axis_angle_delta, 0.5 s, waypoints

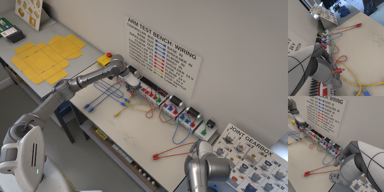R 564 -330 1123, -12 32 -94, 93 37 0, 12, tips 15 31 134, 17 71 135, 7 47 80, -11 43 71. L 724 198 943, 1 5 -100, -24 97 5, 0, tips 18 -41 121, 19 -63 124, 7 -49 68, -11 -46 60. Base. Camera 132 -455 2058, 44 42 -79, 69 -73 0

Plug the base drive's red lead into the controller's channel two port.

right position: 0.0 0.0 0.0; gripper: 1.2; thumb: 0.0 0.0 0.0; index: 0.0 0.0 0.0; middle: 0.0 0.0 0.0; ring: 0.0 -0.1 0.0
left position: 4.7 -0.7 -1.4; rotation: 0.08 -0.91 -0.40 34.5; thumb: 0.3 -3.0 -1.5; index: 0.7 3.2 -2.4; middle: 0.0 0.0 0.0; ring: 0.0 0.1 0.1
base: 0.0 0.0 0.0
